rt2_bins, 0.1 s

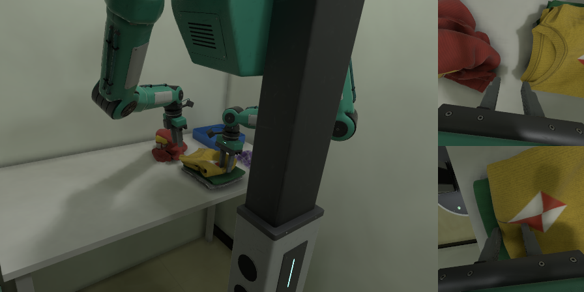R 317 -205 62, 0 8 -100, 100 0 0, 35. L 527 -111 108, 0 -17 -99, -100 1 0, 35. Base. Camera -491 525 603, 70 -60 -38, -62 -78 9

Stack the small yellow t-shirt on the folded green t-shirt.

0 128 128 127 128 128 128 197 128 128 128 128 128 128 173 128 128 128
